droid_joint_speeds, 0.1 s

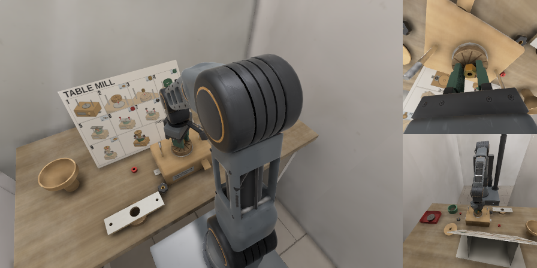R joints 4 7 124 0 49 139, 412 -27 125, 0 0 -100, -60 80 0, 26. Torso joints 488. Base. Camera 7 127 662, 56 -33 -76, -51 -86 0

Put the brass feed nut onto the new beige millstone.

[0.00, 0.00, 0.00, 0.00, 0.00, 0.00, 0.65, 0.000, 0.000, 0.000, 0.00]
